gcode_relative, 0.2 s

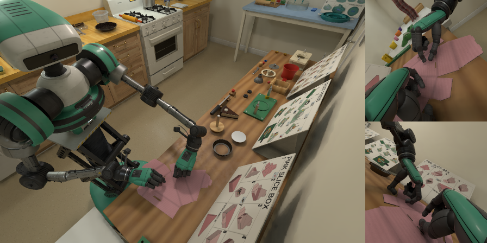R 479 -102 900, 66 17 -73, 73 9 68, 0, tips 16 36 123, 16 58 125, 6 43 75, -10 40 66, -22 39 60. L 543 -19 878, -1 -9 -100, 19 98 -9, 23, tips 16 -19 107, 17 -72 107, 6 -43 74, -10 -40 66, -21 -39 60. Base. Camera 712 -393 1658, -27 64 -72, 93 36 -2

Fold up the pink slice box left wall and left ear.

T1 G91 G1 X-0.3 Y0.0 Z-3.4
T1 M100 (thumb) 1.9 7.5 -3.6
T1 M100 (index) 3.0 -13.8 -5.1
T1 M100 (middle) 0.0 -0.7 -2.6
T1 M100 (ring) 0.0 0.5 -2.0
T1 M100 (little) 0.9 0.6 -2.6
T2 G91 G1 X0.0 Y0.0 Z0.0 A0.0 B0.0 C0.0 S23.3
T2 M100 (thumb) 0.7 -1.8 -0.3
T2 M100 (little) -0.9 -0.5 0.0
